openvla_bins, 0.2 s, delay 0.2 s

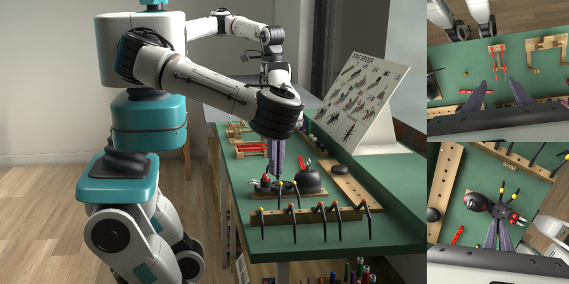R 169 75 1151, 3 95 31, -94 13 -31, 7. L 188 -83 1393, 2 95 31, -7 -31 95, 64. Base. Camera 497, -2 -95 -31

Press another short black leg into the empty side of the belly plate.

128 132 129 128 127 127 0 128 128 128 128 128 128 127 128 128 128
